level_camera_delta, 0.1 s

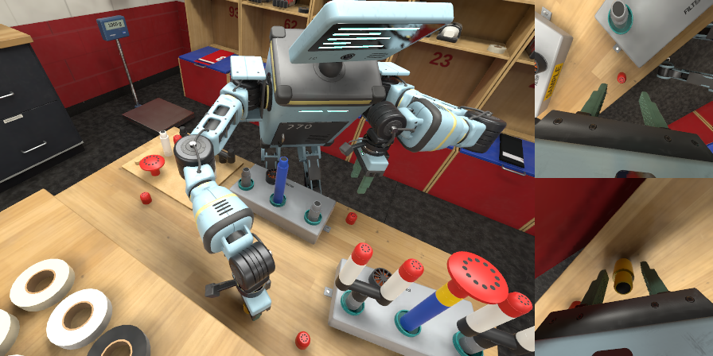R 1 677 236, 0 100 0, -48 0 88, 57. L 307 509 528, 0 100 0, -3 0 100, 57. Base. Camera 705, 5 70 72, 100 -7 0

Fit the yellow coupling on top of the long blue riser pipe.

R501506499500500500500 L500500500 B500500500
